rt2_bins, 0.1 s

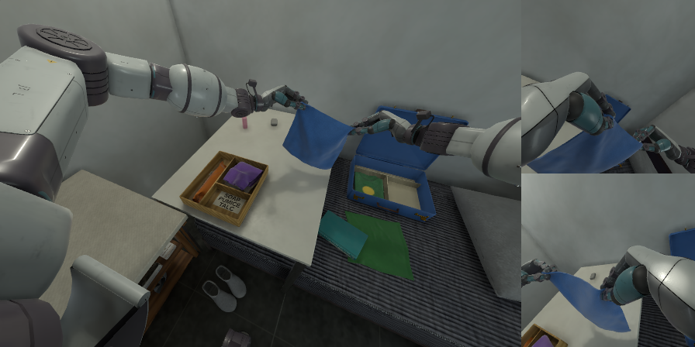R 848 -97 290, -1 83 -55, 99 7 9, 0, tips 22 50 154, 32 65 156, 7 61 153. L 862 126 346, 4 -97 -23, -100 -2 -9, 0, tips 18 -48 153, 30 -63 154, 4 -63 156. Base. Head 22 49. Camera 173 29 689, 61 25 -75, 37 -93 0

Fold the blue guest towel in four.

0 131 127 131 115 123 129 255 128 128 128 128 128 128 128 128 128 130 128 125 127 128 125 255 128 128 128 128 128 128 128 128 128 128 128 128 128 128
